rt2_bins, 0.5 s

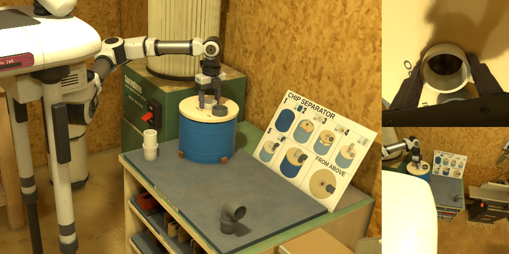R 776 -24 221, 0 0 -100, 99 -11 0, 59. Base. Camera -351 -1278 963, 57 69 -45, 78 -62 4

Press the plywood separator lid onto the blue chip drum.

0 128 128 117 128 128 128 142 128 128 128
